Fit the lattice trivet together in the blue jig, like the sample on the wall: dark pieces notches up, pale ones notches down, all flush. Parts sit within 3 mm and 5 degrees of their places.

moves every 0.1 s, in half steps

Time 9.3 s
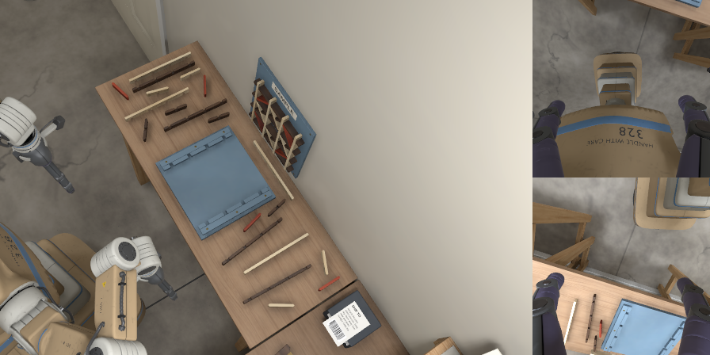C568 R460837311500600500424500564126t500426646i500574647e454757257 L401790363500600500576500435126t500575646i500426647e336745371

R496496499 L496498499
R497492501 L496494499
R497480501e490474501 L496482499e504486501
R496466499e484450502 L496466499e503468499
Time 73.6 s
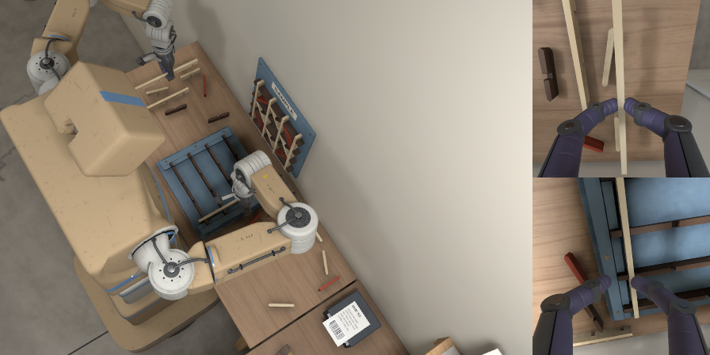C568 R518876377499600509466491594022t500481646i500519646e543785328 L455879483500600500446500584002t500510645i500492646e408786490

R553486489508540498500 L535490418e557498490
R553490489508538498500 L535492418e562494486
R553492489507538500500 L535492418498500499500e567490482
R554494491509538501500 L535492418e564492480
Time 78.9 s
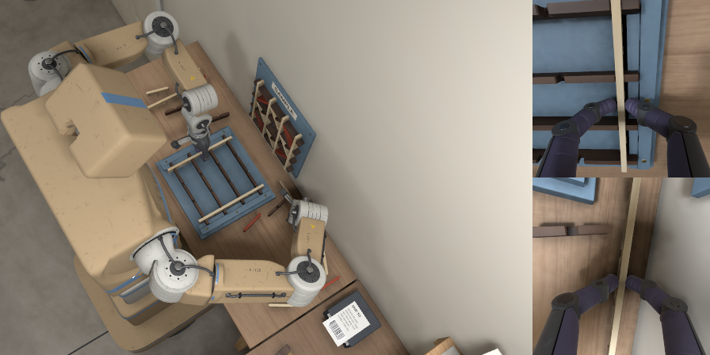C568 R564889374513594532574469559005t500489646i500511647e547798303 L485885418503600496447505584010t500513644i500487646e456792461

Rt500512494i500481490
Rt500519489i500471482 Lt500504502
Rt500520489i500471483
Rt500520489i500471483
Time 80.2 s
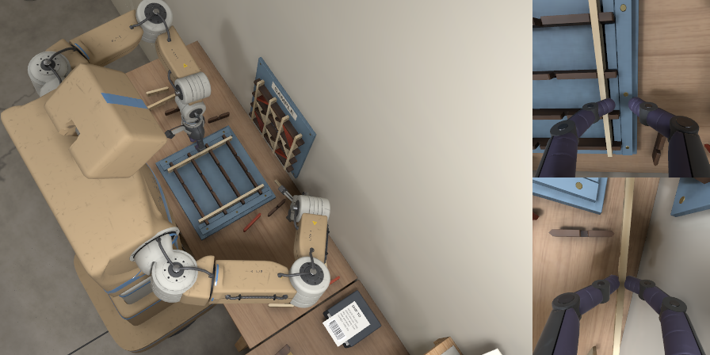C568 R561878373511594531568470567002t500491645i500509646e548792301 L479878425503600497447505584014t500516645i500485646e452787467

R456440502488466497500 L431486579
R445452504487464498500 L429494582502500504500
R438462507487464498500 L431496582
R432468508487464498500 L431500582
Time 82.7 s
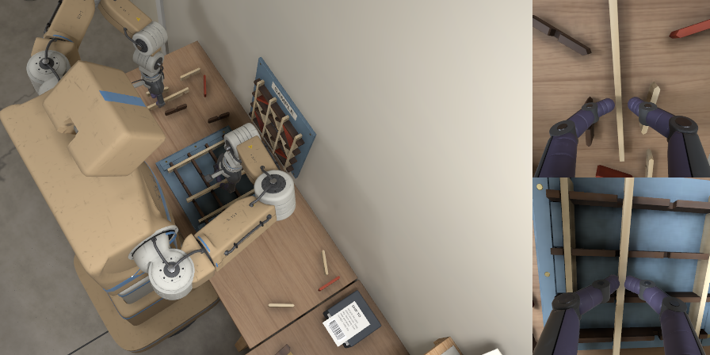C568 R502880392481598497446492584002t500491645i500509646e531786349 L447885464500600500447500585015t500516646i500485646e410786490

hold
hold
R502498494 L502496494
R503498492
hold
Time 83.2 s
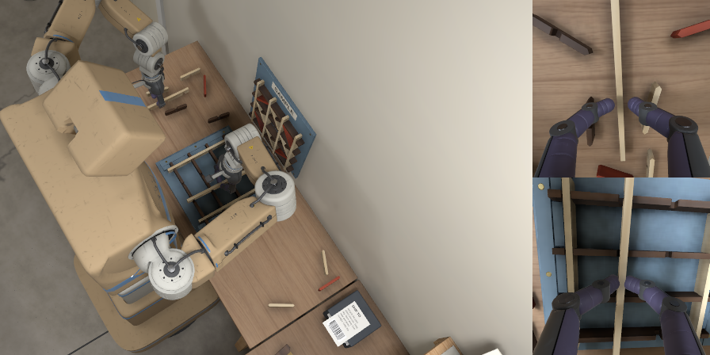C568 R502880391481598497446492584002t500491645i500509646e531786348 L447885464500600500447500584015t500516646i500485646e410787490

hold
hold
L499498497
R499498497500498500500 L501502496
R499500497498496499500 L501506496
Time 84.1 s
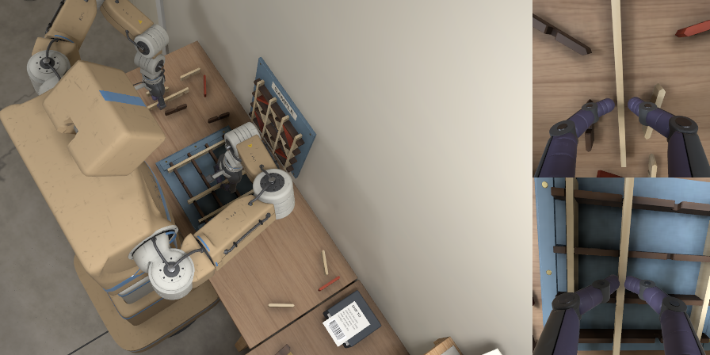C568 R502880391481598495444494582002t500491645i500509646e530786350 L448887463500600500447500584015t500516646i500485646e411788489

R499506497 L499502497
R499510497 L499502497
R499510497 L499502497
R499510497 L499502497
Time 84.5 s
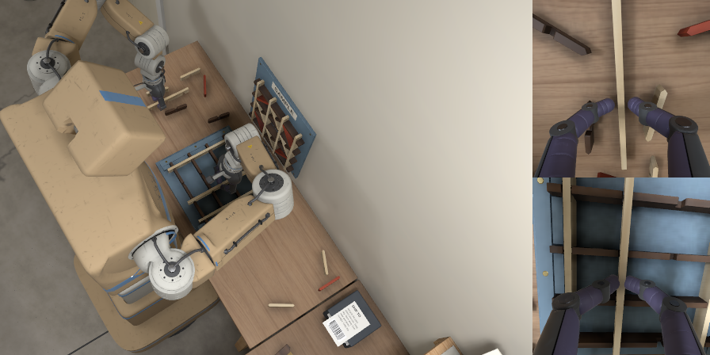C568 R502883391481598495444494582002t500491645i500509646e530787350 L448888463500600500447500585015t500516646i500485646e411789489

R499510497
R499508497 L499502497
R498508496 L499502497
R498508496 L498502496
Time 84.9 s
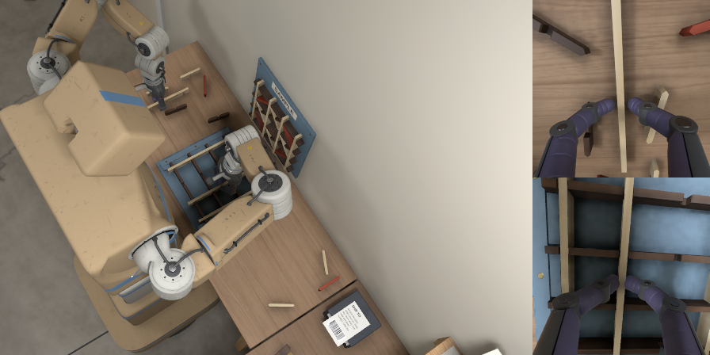C568 R502885391481598495444494582002t500491645i500509646e530789350 L448889463500600500447500585015t500516646i500485646e411789489

R499506497
L499498497
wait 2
Rt500517491i500475487 L499498497t500497500i500503500
Rt500507497i500489496 Lt500496500i500504500
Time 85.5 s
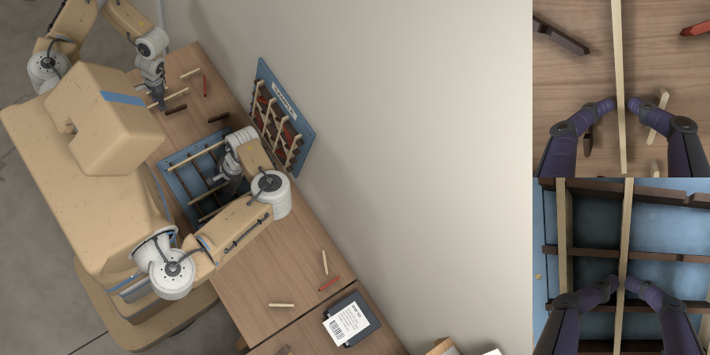C568 R502886391481598495444494582002t500491645i500509646e529789350 L448890463500600500447500585014t500515646i500485646e411790489

Rt500499500i500501500 Lt500496500
Rt500497500i500502500 L499494497t500496500i500504500
Rt500496500i500504500 L501480496t500496500i500504500
R499496494 L503464492t500498500i500502500
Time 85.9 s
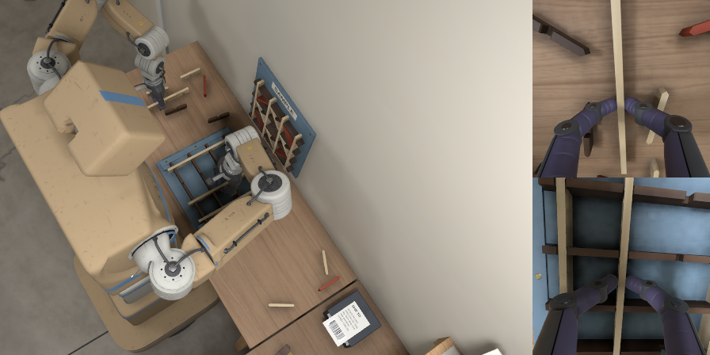C568 R502886392481598495444494582008t500488646i500512646e529789350 L448888463500600500447500584006t500511646i500488647e411789489

R502482494 L514456476t500494497i500511495
R507468490501498498500t500498500 L530454458t500486492i500522488
R523462472502492494500i500501500 L548462436500500500500t500480489i500530482
R543466454505488489500t500498500i500501500e532460463 L560472420498500499500i500528484
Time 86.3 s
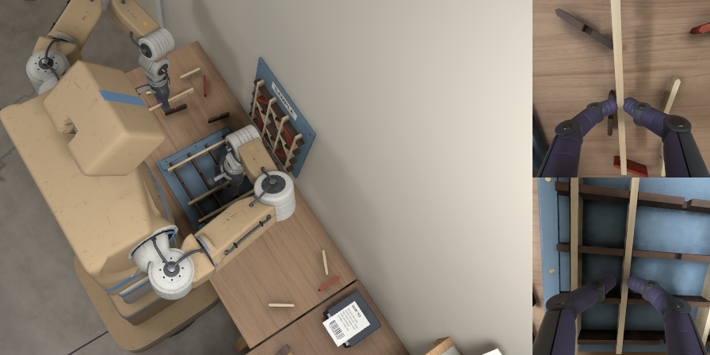C568 R504881389483598495442494581013t500485646i500514646e532786348 L454880456501600500446500584002t500509645i500490646e420785487

R561476437507482486500i500501500 L566480412i500528484e599494460
R571486425507480483500i500501500 L568486408e600496451
R569494428506480484500 L568490408498500499500e598496440
R558502438504484486500 L567494410e589490434
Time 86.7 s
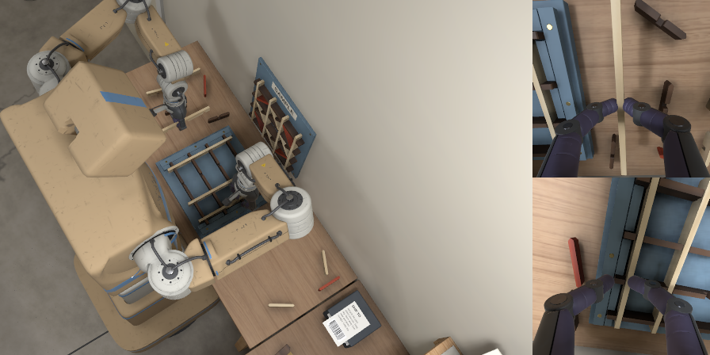C568 R518878376494600499431497573015t500484646i500515646e540779335 L468878438501600499447501585002t500509645i500491646e440785477

R540506457502488489500 L567494410e585488427
R522512474502492494500 L567496410498500499500e574494425
R508510488501496496500 L562500414497500498500e565506423
R501500496 L563498417
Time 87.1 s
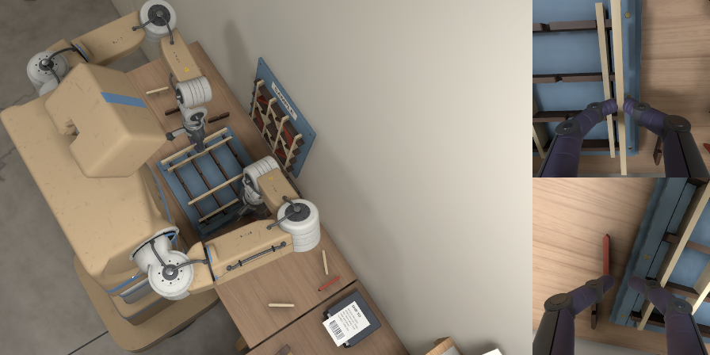C568 R525880370500600500427499568015t500484646i500515646e543779330 L482878419501600498446502584002t500509645i500491646e457783461

L554500426
L545504439
L532508456
L518510473
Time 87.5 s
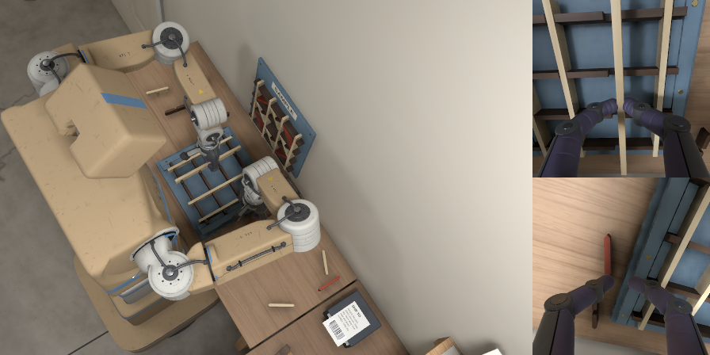C568 R525880370500600500427500568015t500484646i500515646e543779330 L492879406501600497446503584002t500509645i500491646e465786447

L506506487
hold
L499498502499500497500
hold
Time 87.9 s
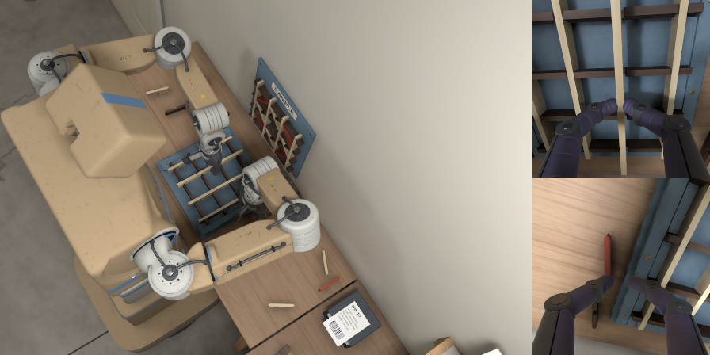C568 R525880370500600500427500568015t500484646i500515646e543779330 L493880404502600497447503584002t500509645i500491646e465787446

L497496501
hold
hold
R497498501 L494498501
R496498502 L493498503
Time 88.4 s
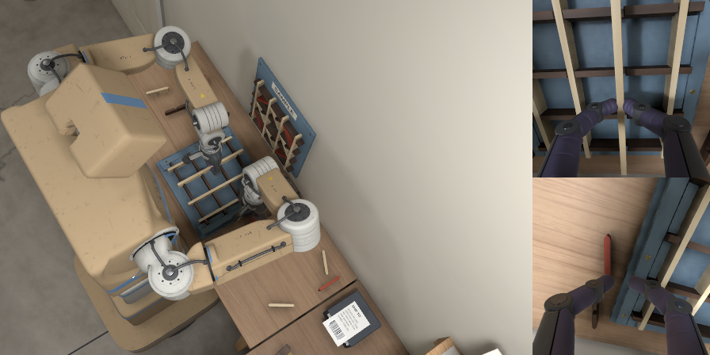C568 R525880370500600500427500568015t500484646i500515646e543779330 L493880405502600497447504584002t500509645i500491646e465787446

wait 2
R497496501
hold
L497500501
L497504501499500502500
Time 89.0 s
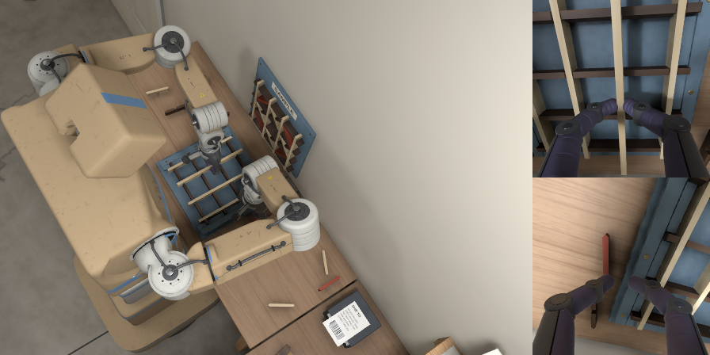C568 R525880370500600500427500568015t500484646i500515646e543779330 L493880405502600497447504584002t500509645i500491646e465787447

L497508501
L497510501
L497510501500500500500
L497510501
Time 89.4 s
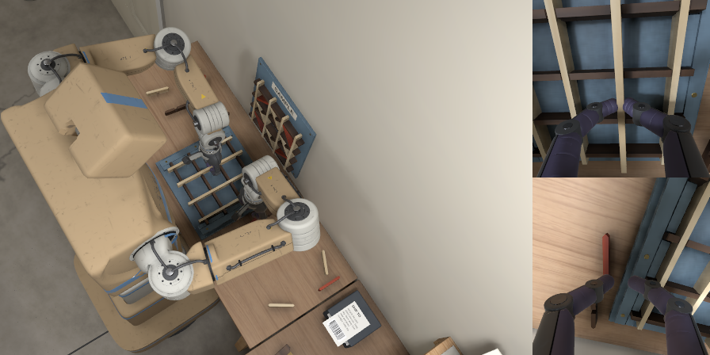C568 R525880370500600500427500568015t500484646i500515646e543779330 L493882405501600497447504584002t500509645i500490646e465788446

L497508501
L498508499
L498510499
L497510501
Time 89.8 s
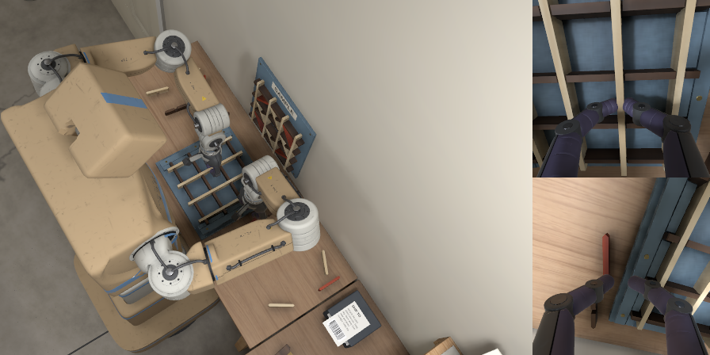C568 R525880370500600500427500568015t500484646i500515646e543779330 L493885405501600497447504584002t500509645i500491646e465790446

hold
hold
hold
Lt500490496i500515493
Lt500501500i500501500
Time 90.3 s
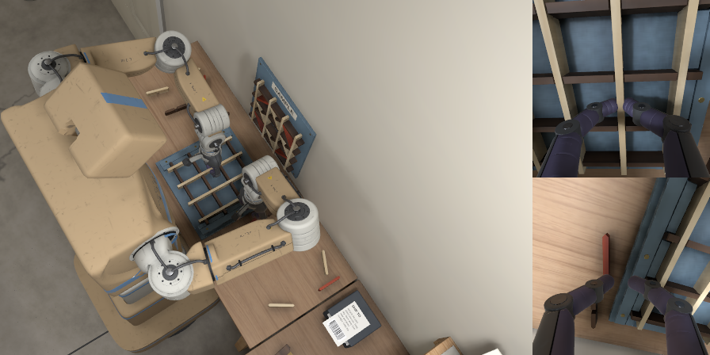C568 R525880370500600500427500568015t500484646i500515646e543779330 L493886405501600497447504584002t500509645i500490646e465791446

Lt500502500i500498500
Lt500504500i500496500
hold
hold
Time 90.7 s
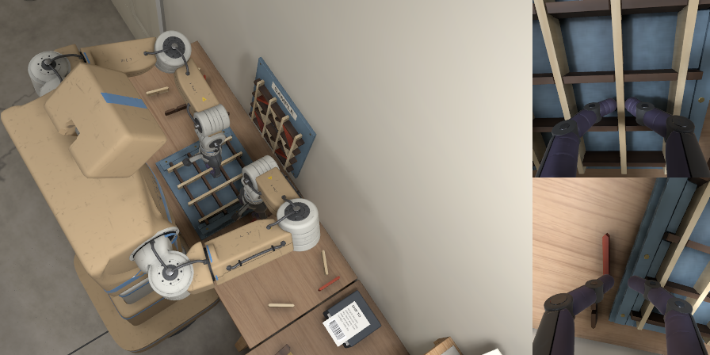C568 R525880370500600500427500568015t500484646i500515646e543779330 L493886405501600497447504584010t500513645i500487646e465791446

Lt500502500
Lt500502500i500498500
L496490499
L496474499t500502501i500498501
L487456508500506500500
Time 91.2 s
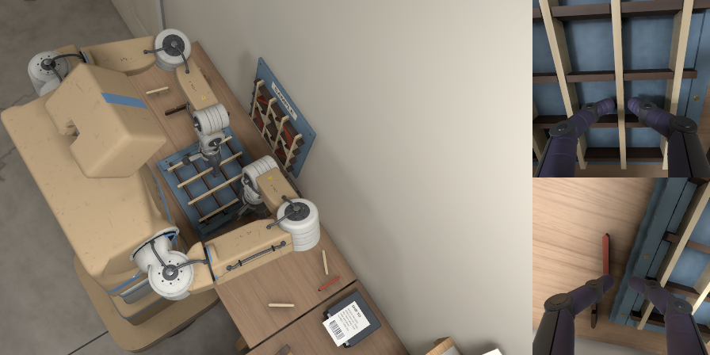C568 R525880370500600500427500568015t500484646i500515646e543779330 L493883405501600497447504585015t500516646i500484646e465790446

L474444521500516500500
L453446541500526500500e477452552
L432456558502534501500
L419468571502538501500
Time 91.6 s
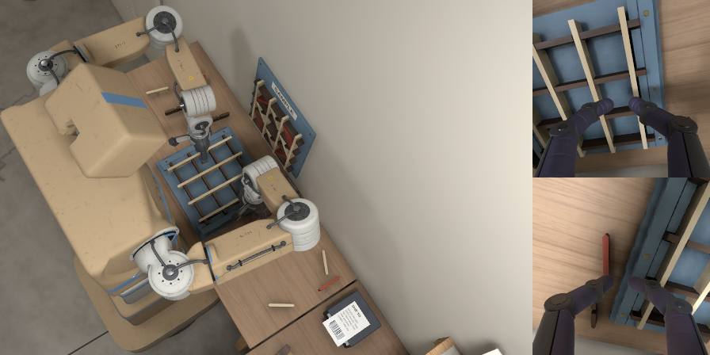C568 R525880370500600500427500568015t500484646i500515646e543779330 L482873414501600497464503593016t500517646i500484647e460781456

L414478575502538501500
L412484574502538501500
L411488576502538501500
L411492576502538501500
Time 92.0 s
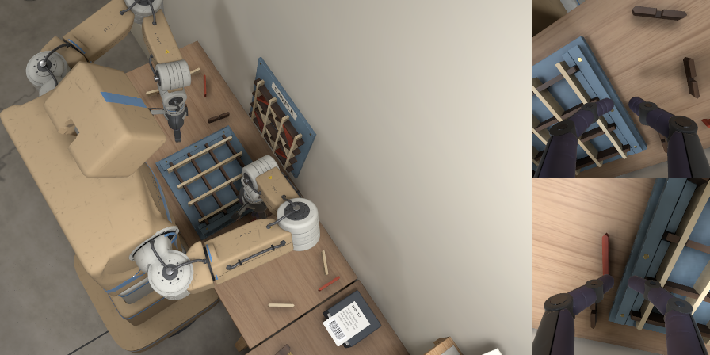C568 R524880370500600500427500568015t500484646i500515646e543779330 L465870430501600498491502600016t500517646i500484647e446777473

L412494574502538501500e408490566
L414496575502536501500e398492559
L415498573502536501500e391494552
L414500575502538501500e379502544
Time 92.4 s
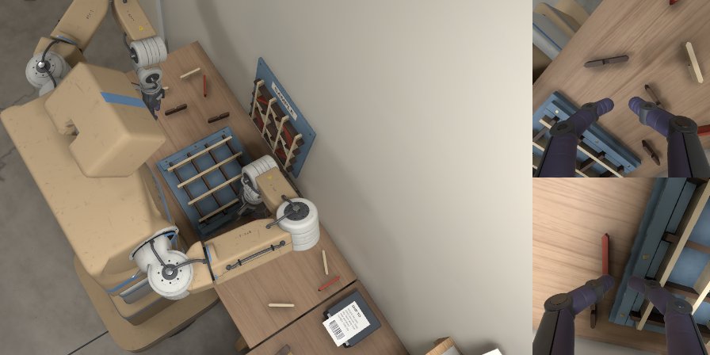C568 R524880370500600500427500568015t500484646i500515646e543779330 L447870446501600498518502598016t500517646i500484647e425775485

L412500574502538501500
L414504572502538501500
L415506573502538501500
L416514572502538501500
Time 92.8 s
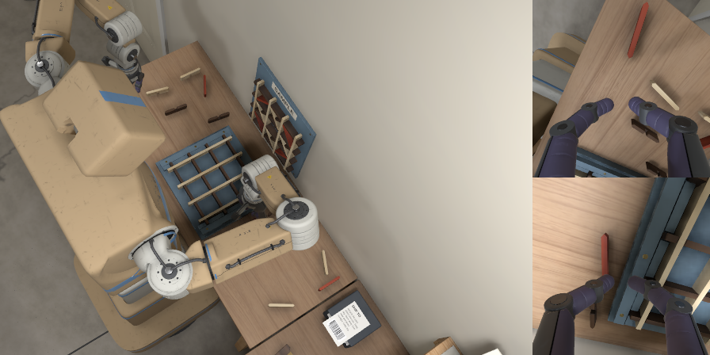C568 R524880370500600500427500568015t500484646i500515646e543779330 L430871462501600498543502590016t500517646i500484647e394778491

L417522570504538501500
L430532559504536501500
L451544542503530499500
L469546525502524501500
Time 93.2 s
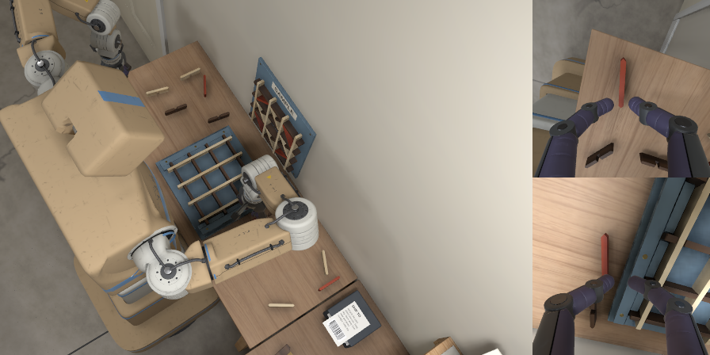C568 R524880370500600500427500568015t500484646i500515646e543779330 L417880473501600499563501578016t500517646i500484647e373783486

L485540512502518501500
L494526501503512499500
hold
hold
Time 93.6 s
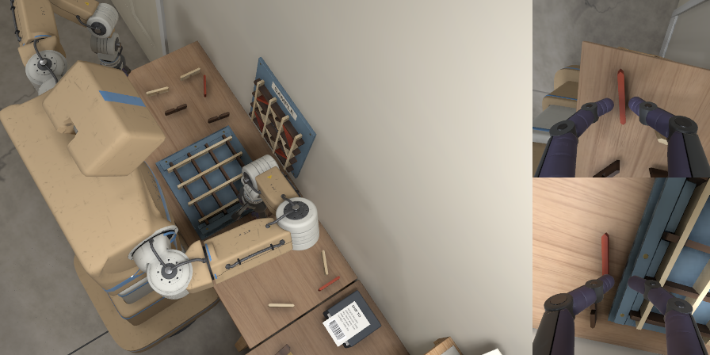C568 R524880370500600500427500568015t500484646i500515646e543779330 L416885474500600500568500573016t500517646i500484647e373785486

hold
hold
L502498497
L503498495
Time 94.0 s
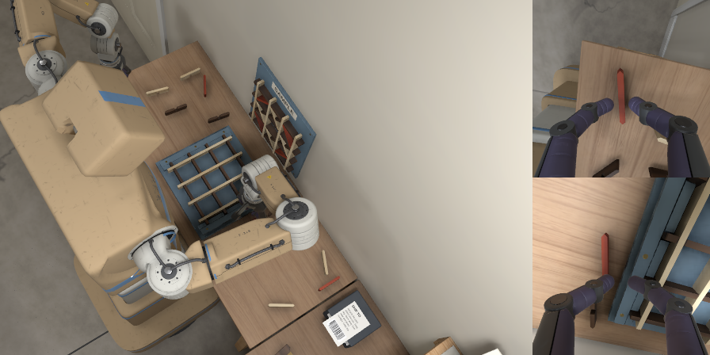C568 R524880370500600500427500568015t500484646i500515646e543779330 L416885474500600500568500573016t500517646i500484647e373785486

L503496495
hold
hold
hold
L499502497t500499500i500502500
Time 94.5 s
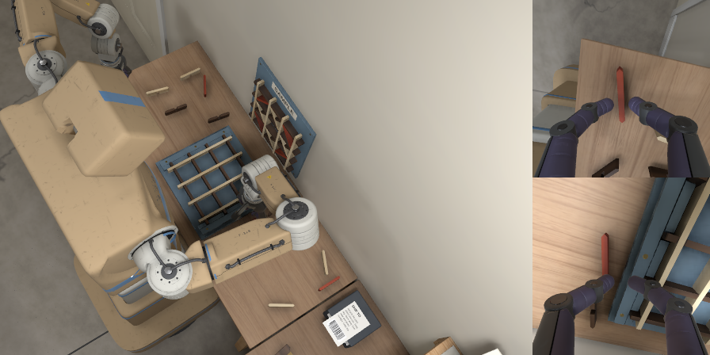C568 R524880370500600500427500568015t500484646i500515646e543779330 L417884474500600500568500573016t500517646i500484647e373785487

L502508497
L499516497i500501500e509512501
L499520497e509516501
L499516497
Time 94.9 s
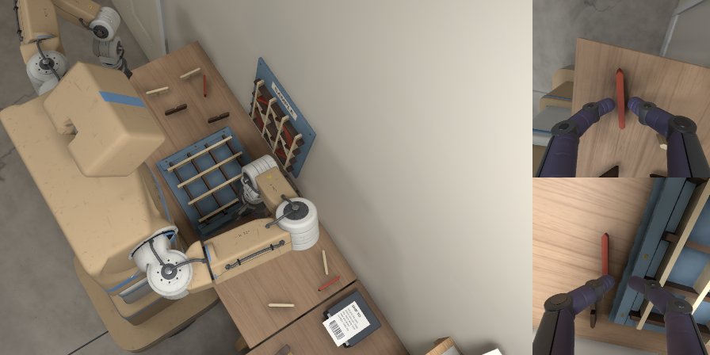C568 R524880370500600500427500568015t500484646i500515646e543779330 L417888474500600500568500573014t500516646i500485647e374787487

L499510497500500500500
hold
L499500497
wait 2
L499498497t500494500i500506500
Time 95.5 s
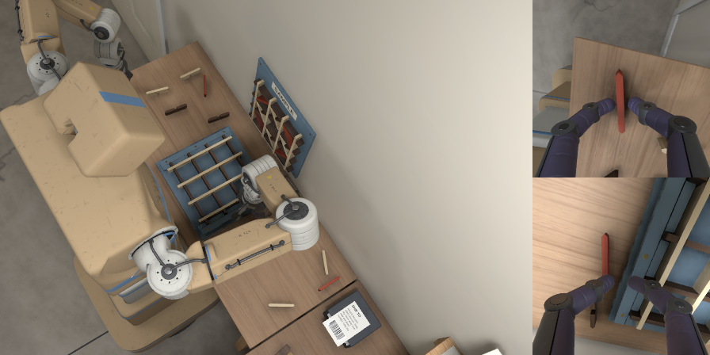C568 R524880370500600500427500568015t500484646i500515646e543779330 L417890474500600500568500573014t500516646i500485647e375787487

hold
Lt500494500i500506500
L499494497i500501500
L501480496t500492496i500513494
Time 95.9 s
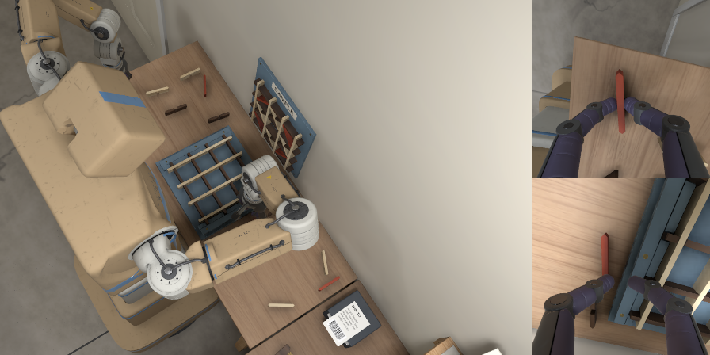C568 R524880370500600500427500568015t500484646i500515646e543779330 L417890474500600500568500573005t500511647i500489648e375787487

L507464493t500484492i500524487
L527456482500496500500t500479488i500532480
L548456467498492499500
L571464451498488499500i500531482
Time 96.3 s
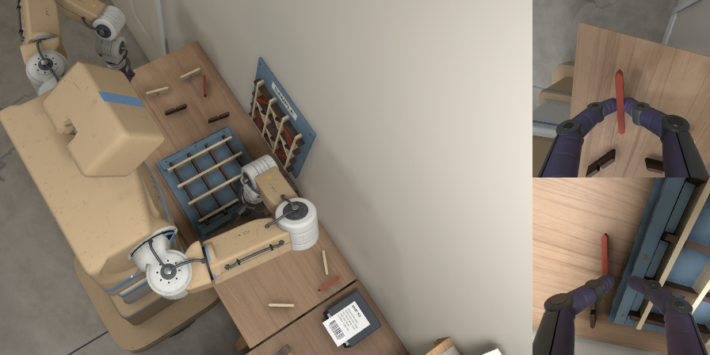C568 R524880370500600500427500568015t500484646i500515646e543779330 L422882471501600499566500575002t500509645i500490646e379785488

L588474443498484499500
L596482439498482499500
L594486438498482499500
L594488435497482498500e627498486
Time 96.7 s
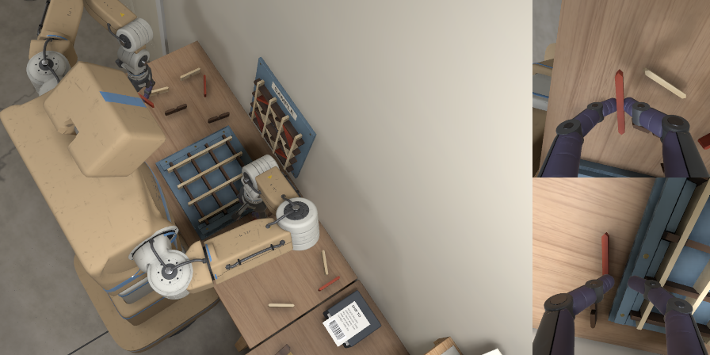C568 R524880370500600500427500568015t500484646i500515646e543779330 L441878459502600499557500582001t500509645i500490646e404785491

L595490436498482496500e617498479
L594492438498484496500e613498467
L595494436497484498500
L594494438498484496500
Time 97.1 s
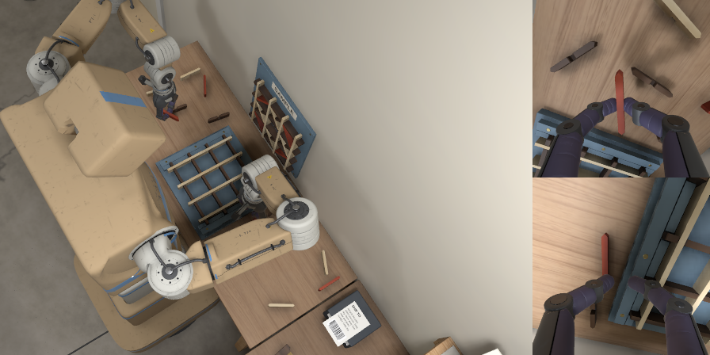C568 R524880370500600500427500568015t500484646i500515646e543779330 L461877446503600497546501589001t500508645i500490646e428784484

L594496438498482496500
L594496438498482496500
L594496438497482498500
L594498438497484498500
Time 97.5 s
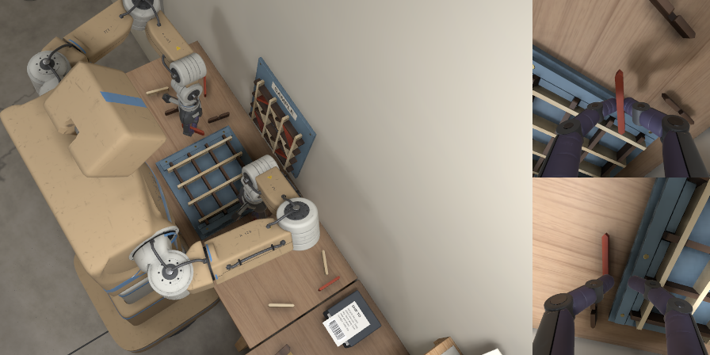C568 R524880370500600500427500568015t500484646i500515646e543779330 L481877434505600496535502594001t500508645i500490646e445786473

L592500441498484496500
L581500446498486496500
L568502456498488496500e542502444
L547506469499490497500
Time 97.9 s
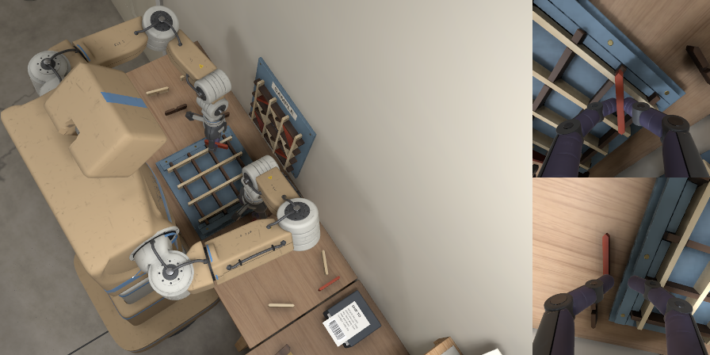C568 R525880370500600500427500568015t500484646i500515646e543779330 L498878423506600494525504597001t500508645i500490646e457788460

L529508481499494497500
L510506492499496497500
hold
hold
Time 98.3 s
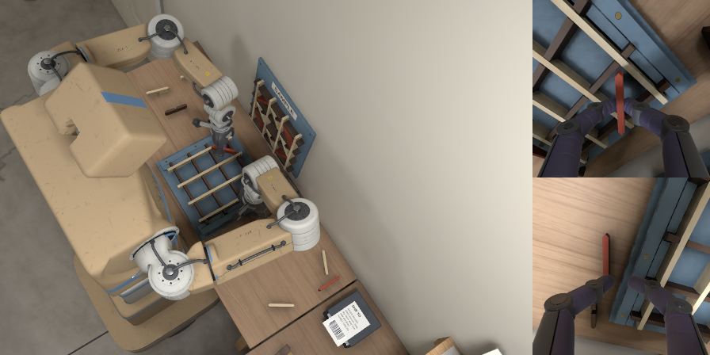C568 R525880370500600500427500568015t500484646i500515646e543779330 L503880420507600494521504598001t500508645i500490646e460789456

hold
hold
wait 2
L494498501
hold
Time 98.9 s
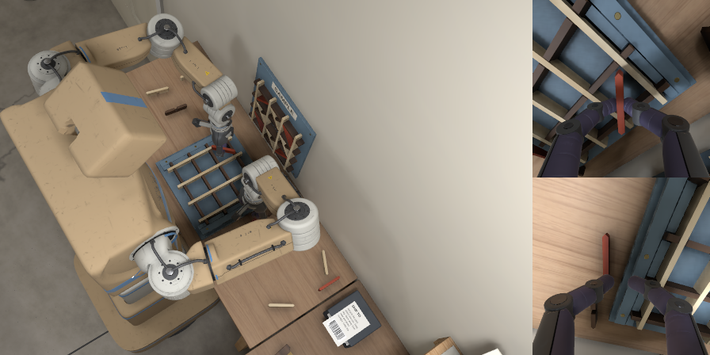C568 R525880370500600500427500568015t500484646i500515646e543779330 L502880420508600494521504598001t500508645i500490646e460789456

hold
hold
L497500501
L497504501
L496508499
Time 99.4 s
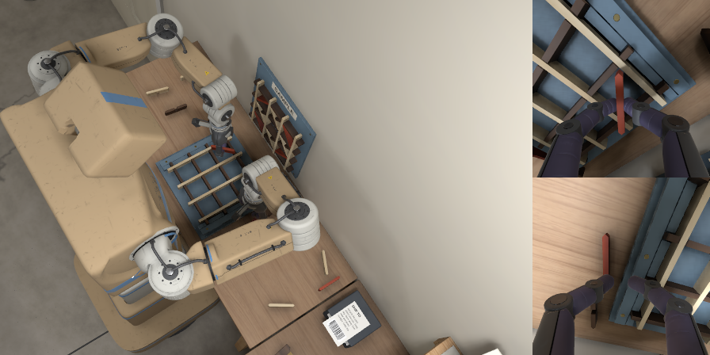C568 R525880370500600500427500568015t500484646i500515646e543779330 L502880421508600494521504598001t500508645i500490646e459789456

L496508499
L494504501501500503500
L494502501500500507500
L498502499503500514500
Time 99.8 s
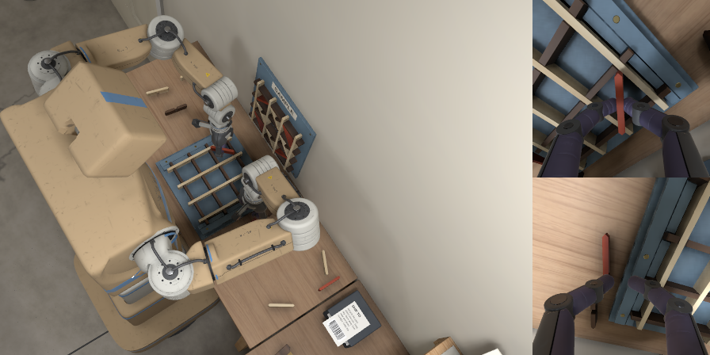C568 R525880370500600500427500568015t500484646i500515646e543779330 L502882421506600494521504598001t500508645i500490646e460790455

L500504500503500514500
L498504499
L498506499
L497508501
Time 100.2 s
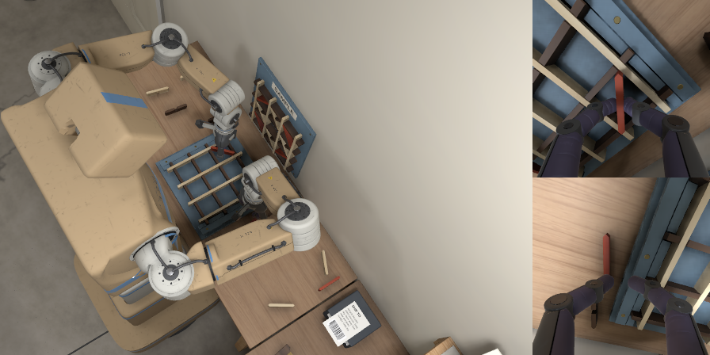C568 R525880370500600500427500568015t500484646i500515646e543779330 L502883421499600495521505598001t500508645i500490646e462790451

L497510501
L497510501
L496510499
L496506499
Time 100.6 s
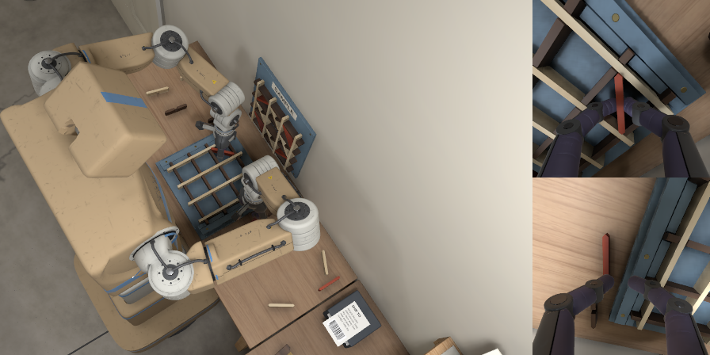C568 R525880370500600500427500568015t500484646i500515646e543779330 L502886421499600495521505598001t500508645i500490646e462792450

hold
hold
Lt500483491i500529484
Lt500492496i500514494
Lt500501500i500499500
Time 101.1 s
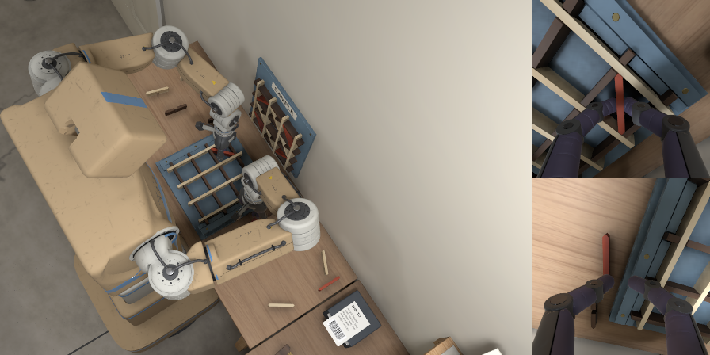C568 R525880370500600500427500568015t500484646i500515646e543779330 L502886421499600496521504598002t500509646i500490646e462792450

Lt500502500i500498500
Lt500504500i500496500
Lt500505500i500496500
Lt500505500i500496500
